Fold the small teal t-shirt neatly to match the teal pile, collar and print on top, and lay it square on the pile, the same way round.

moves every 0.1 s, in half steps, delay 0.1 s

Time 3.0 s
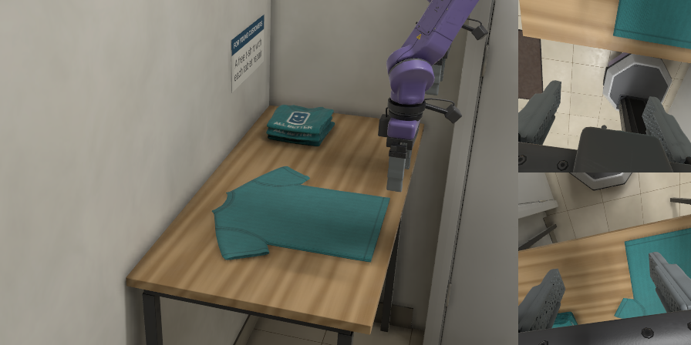C526 R605639641500600500467500406094e650548702 L571657557500600500533500594094e617532564

hold
R493500511
R482500528
R470502552501500502500
R459502570501500504500
R451502584
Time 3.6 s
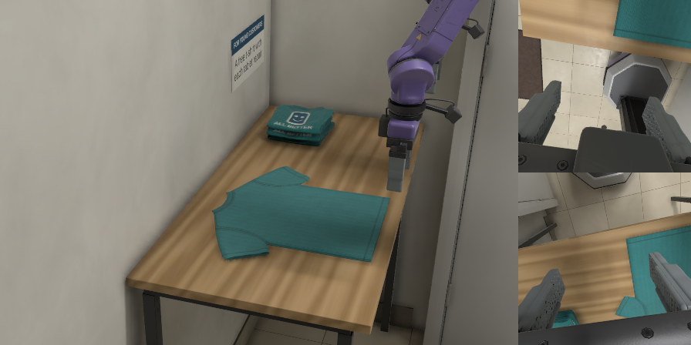C526 R603639644500600500467500406094e651548703 L571657557500600500533500594094e617532564

R444502595501500504500
R439502606503500505500
R439504623502500507500
R442504638
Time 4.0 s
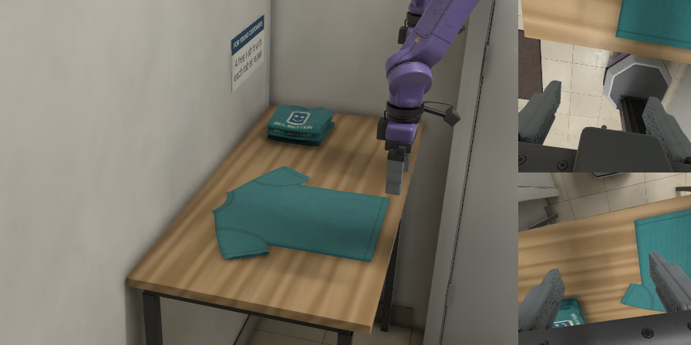C526 R594639655498600501467501405094e653551709 L569658555501600501533499594094e617532564

R442504650500502508500 L512490524
R522502520498500501500 L516488527 B500500500
B500500500
R523500516498500501500
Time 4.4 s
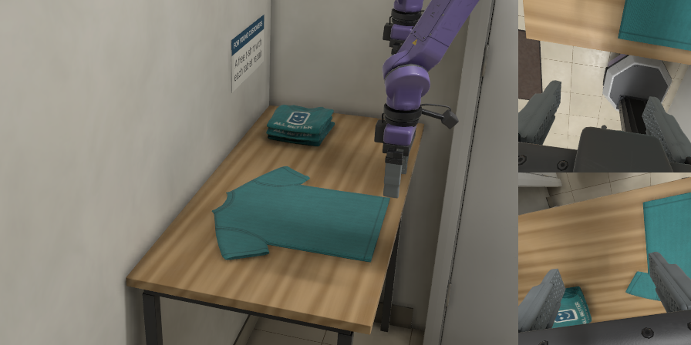C526 R588640662497600503468502405094e656553712 L568658554501600501533499594094e618532566

hold
hold
hold
L512492518
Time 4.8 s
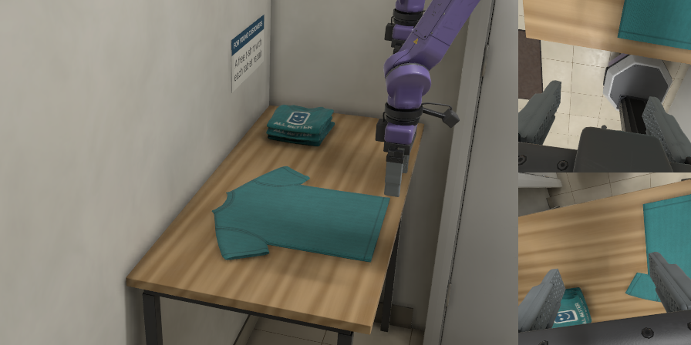C526 R589640662497600503468502405094e656553713 L569658554501600501533499594094e619532566

hold
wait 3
Re487478470
Re488458449
R511502520e491438430
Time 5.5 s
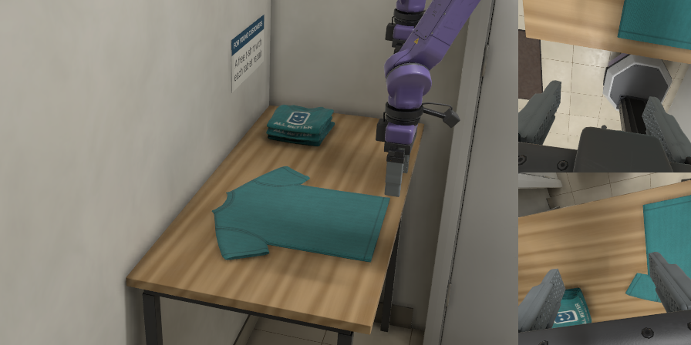C526 R589639662497600502468501405094e656553712 L569658554501600501533499594094e619532566

R509498513 L513492520
hold
hold
hold
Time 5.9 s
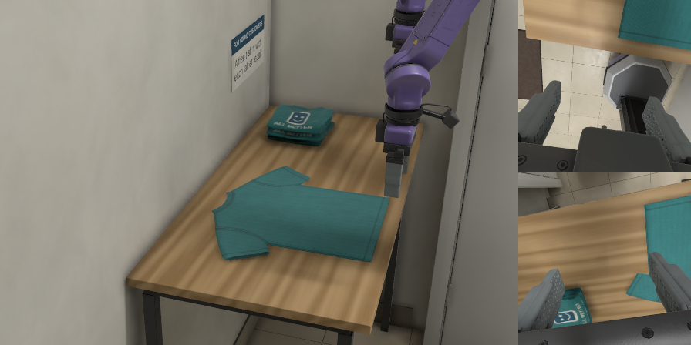C526 R590640662497600502468501405094e657553713 L569658554501600501533499594094e619532567

hold
R510504517e482486475
Re484478467
Re487470462
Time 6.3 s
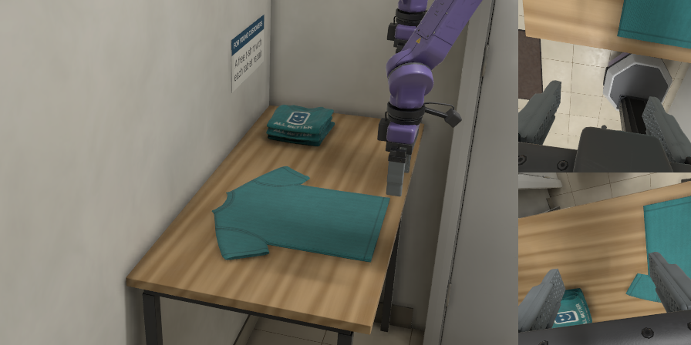C526 R591640662497600503469502405094e657553713 L570658554500600501533499594094e619532566

R507500512498502501500e480464451
Re473462443
R517502523498500501500e479496484
hold
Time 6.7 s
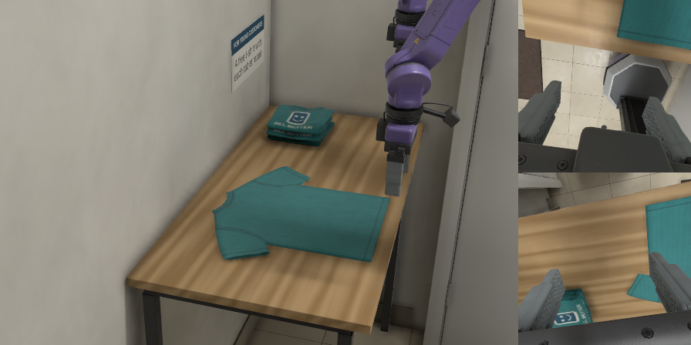C526 R591641664497600502470501404094e660552714 L569658553501600501533499595094e619532566

R513500512499500502500 L520488528 B500500500
L520488528
hold
L507492520498500501500
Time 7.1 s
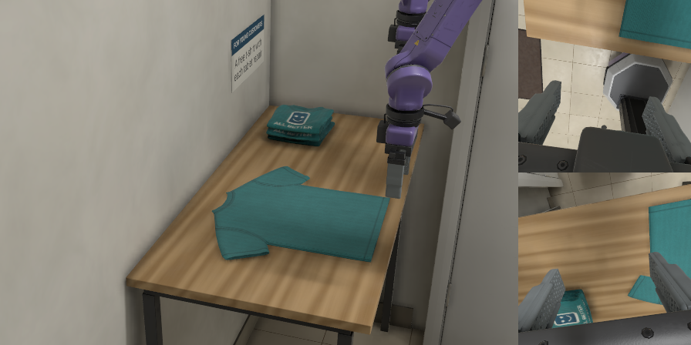C526 R592641664497600502470501404094e660552714 L570658554501600501533499594094e620532568

hold
hold
hold
hold
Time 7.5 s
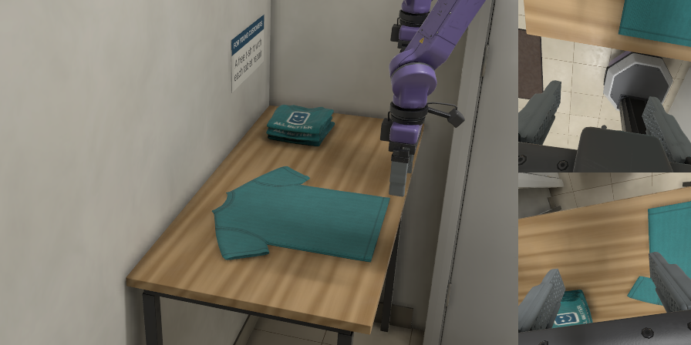C526 R593641663497600503470501405094e658552713 L571658554500600501533499595094e619532567

hold
hold
R501508521 L501498521
hold
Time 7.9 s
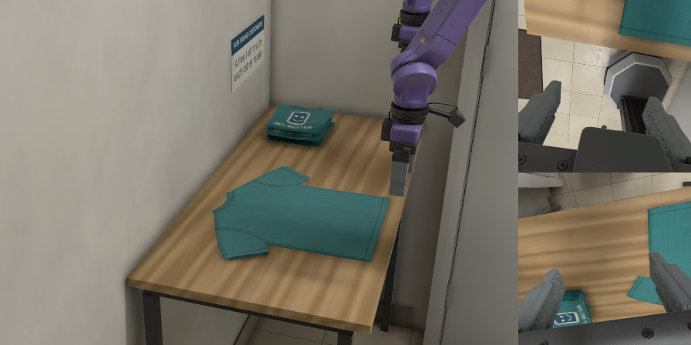C526 R593640663496600503470502404094e658551712 L571657553500600501533499595094e619532566

hold
hold
hold
hold
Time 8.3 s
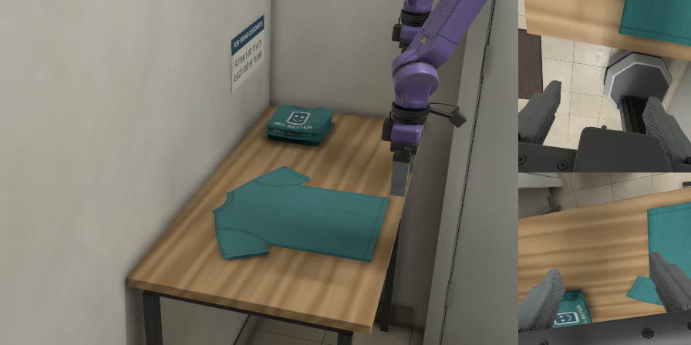C526 R593640663496600503471502404094e657551712 L572657553500600501533499595094e619532566

L496498522
hold
R498510524
Re489486479
hold
R496508524e489478470
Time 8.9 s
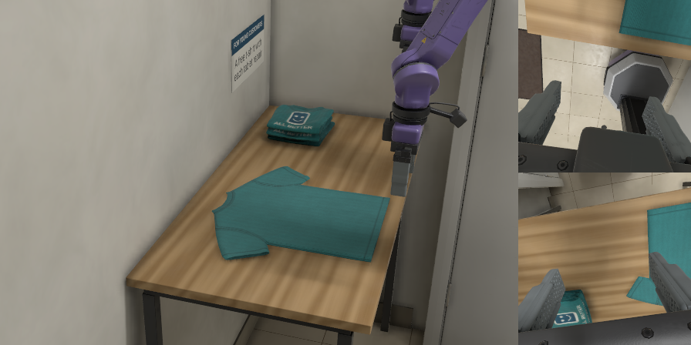C526 R593640663496600503471502404094e657551712 L572657553500600501533499595094e618532565

R500508525e488496489
hold
hold
R508508525 L506492526 B500500500
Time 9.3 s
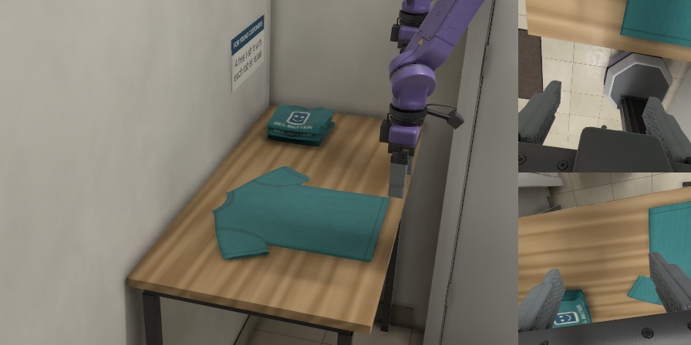C526 R593641664496600502471501404094e658550712 L571658553500600501532499595094e618532565

R507506522498500501500
R507506522
R506504510
R505504474
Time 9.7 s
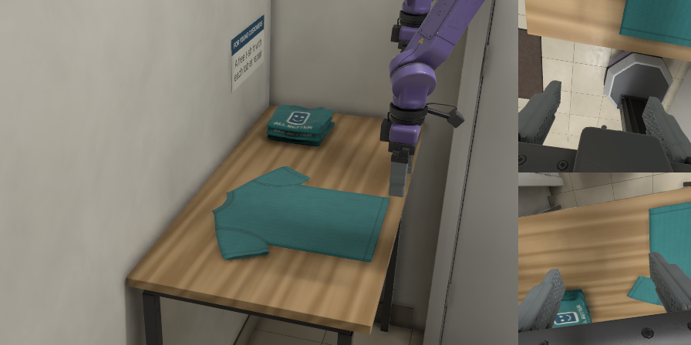C526 R593641664496600503471501404094e658550712 L571658553500600501532499595094e619532566

R503504435
R498504396
R486504372e419486407 L492500508
R484504506 L489502510 B500500499
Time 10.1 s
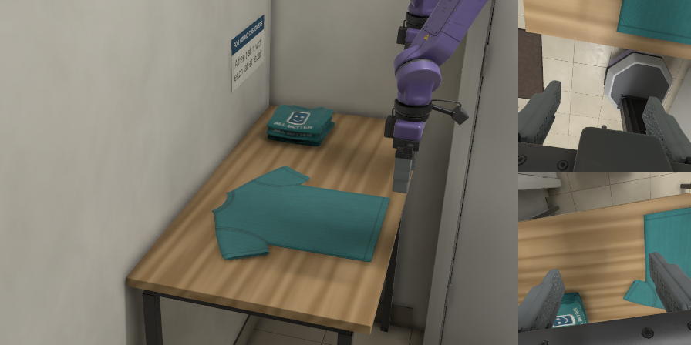C526 R595641660495600502471501404094e655549709 L572657554499600500533500595094e618532565

B500500499
R492504506
hold
hold
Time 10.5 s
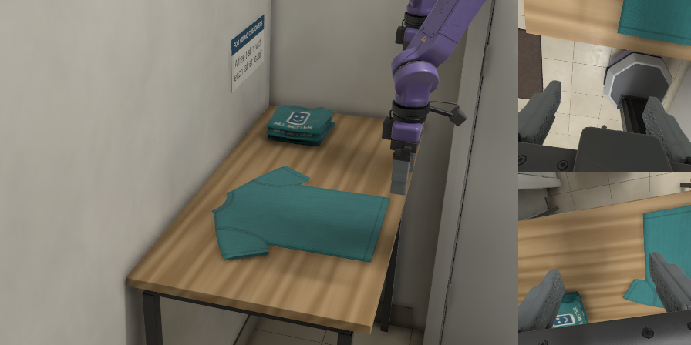C526 R595641659495600502471501404094e655549708 L572657554500600500533500594094e617532564

R500504475
R505504441
R508504405
R512500383
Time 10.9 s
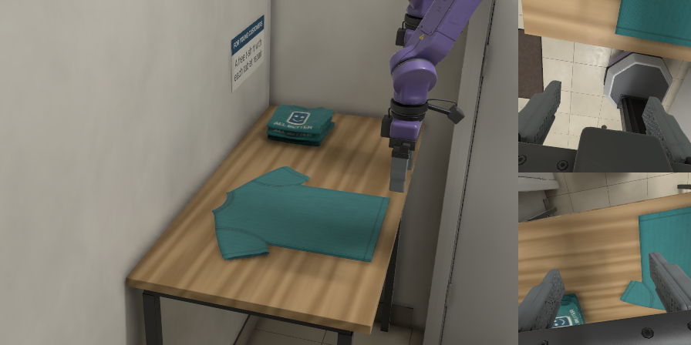C526 R594642656496600501471500404094e653549706 L571657557500600499533501594094e617532564

R511496377
R507496386e455492433 L504500493
R500498411
R495500439
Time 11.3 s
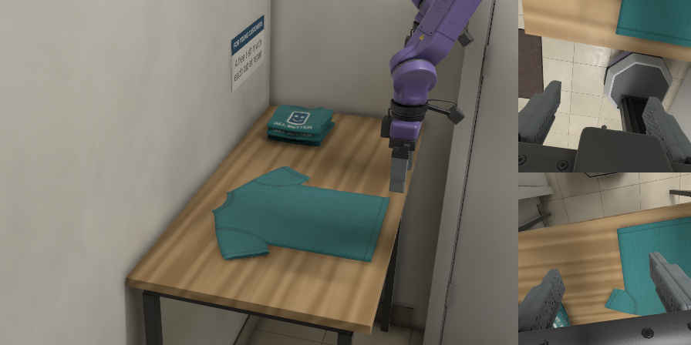C526 R596641635496600502471501404094e643547694 L572657556500600500533500595094e617532564

R495500464
hold
hold
hold
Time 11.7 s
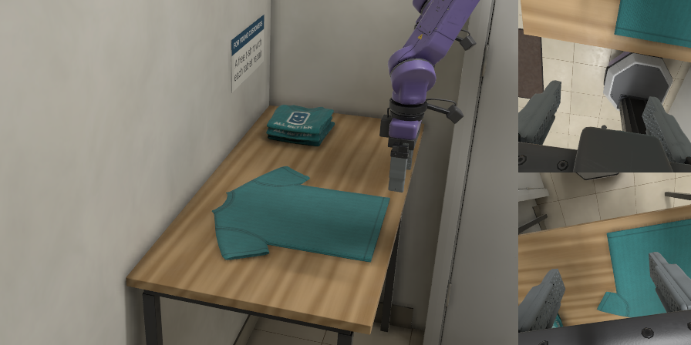C526 R595641631496600502471500404094e641547690 L571657556500600499533500594094e617532564

hold
hold
hold
hold
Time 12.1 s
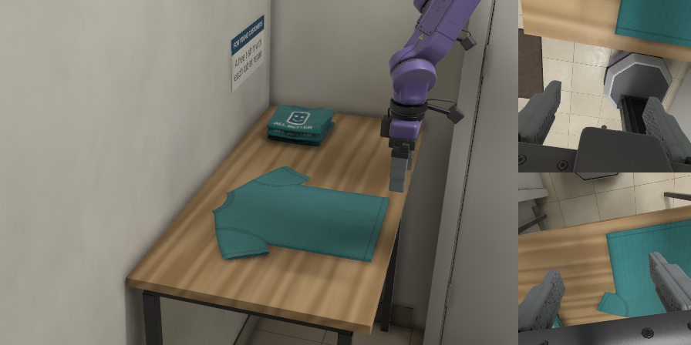C526 R595641631496600501471500404094e641547690 L571657556500600500533500594094e617532564

B501500503
B503500511
B507500522
B510500535
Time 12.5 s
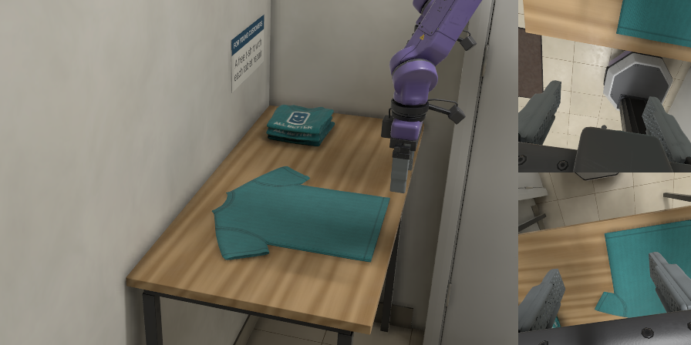C526 R594641630496600501473500404094e640547690 L572657555500600500531501595094e617532563

R497502497 L497502497 B514501546
B516501556
R497500495 B519501564
L501500496 B521501570
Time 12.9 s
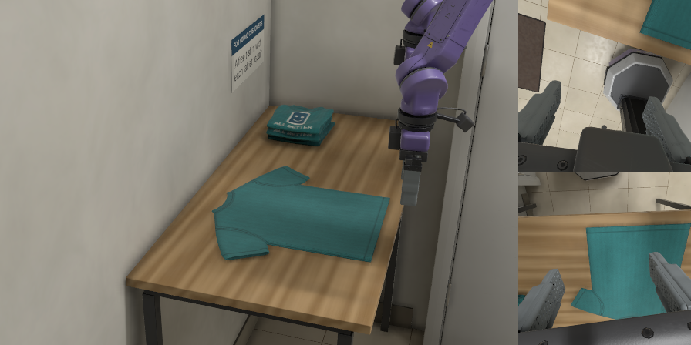C526 R585641618496600501486500401094e624547685 L573657541500600499518501598094e617532557

B523502577
B524502581
B525502583
B525502582
